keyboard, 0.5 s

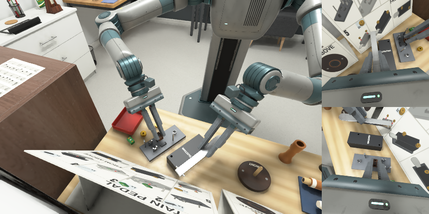R -24 530 356, 35 80 -49, -82 0 -58, 17. L 126 490 270, -51 78 -37, -59 0 81, 23. Base. Camera 590, -2 73 68, 100 3 0

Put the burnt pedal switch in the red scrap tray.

R> a87 r2 w71 e16 x16 L> x23
